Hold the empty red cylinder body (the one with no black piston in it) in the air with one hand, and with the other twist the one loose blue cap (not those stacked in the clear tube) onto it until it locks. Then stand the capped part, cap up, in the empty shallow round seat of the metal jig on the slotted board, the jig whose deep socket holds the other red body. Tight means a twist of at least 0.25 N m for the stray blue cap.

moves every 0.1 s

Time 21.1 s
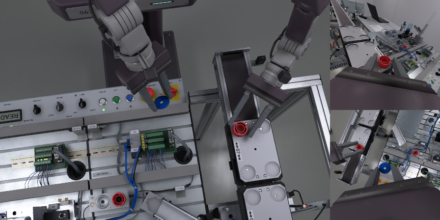C574 R496700313527591468424500435039e443601375 L550734302452542423415500553052e568644368

hold
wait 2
L498499501500500500460
L498499501500500500460
L499499501500500500460
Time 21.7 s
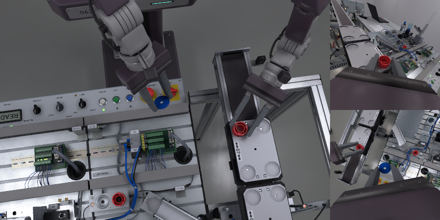C574 R496700313527591468424500435039e443601375 L550734303452542423415500553039e568644367

L499499501500500500460
L499499501500500500490
L499499501500500500490
L499496501500500500490
L499492501
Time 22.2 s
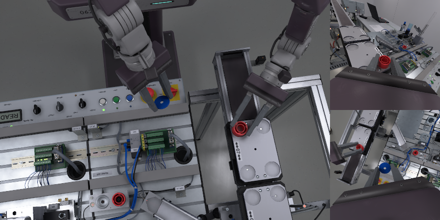C574 R496700313527591468424500435039e443601375 L550733303452542423415500553039e568644368

L503489498
L510488494
L519491489
L527495485
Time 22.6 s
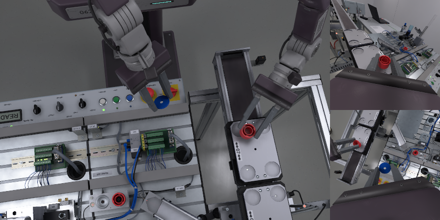C574 R496700313527591468424500435039e443601375 L556729299451542423415499553039e568642368

L530499483
L528499484
L522501487
L515505491
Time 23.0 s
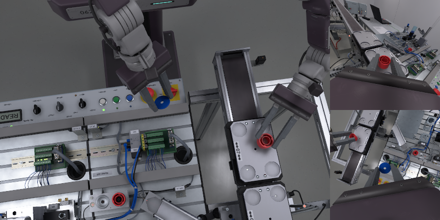C574 R496700313527591468424500435039e443601375 L567730293451542424416499554039e570649368

L508506495
L502505499
L500503501
hold
